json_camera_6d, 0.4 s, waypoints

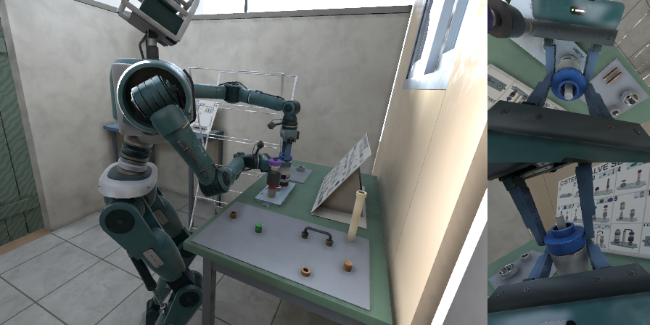R 189 -1 1123, 98 3 19, 17 32 -93, 56. L 186 -32 1112, -7 95 31, -5 -31 95, 59. Base. Camera 458, 7 -95 -31
{"right": {"position": [0.189, -0.001, 1.123], "rotation": [0.092, -0.947, -0.307, 0.169, 0.319, -0.933], "gripper": 0.056}, "left": {"position": [0.186, -0.032, 1.112], "rotation": [-0.996, -0.051, -0.071, -0.051, -0.313, 0.948], "gripper": 0.059}, "base": [0.000, 0.000, 0.000]}

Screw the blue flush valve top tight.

{"right": {"position": [0.188, 0.005, 1.124], "rotation": [0.106, -0.947, -0.302, 0.169, 0.316, -0.933], "gripper": 0.046}, "left": {"position": [0.186, -0.033, 1.112], "rotation": [-0.936, -0.163, 0.311, 0.345, -0.254, 0.904], "gripper": 0.049}, "base": [0.000, 0.000, -0.001]}
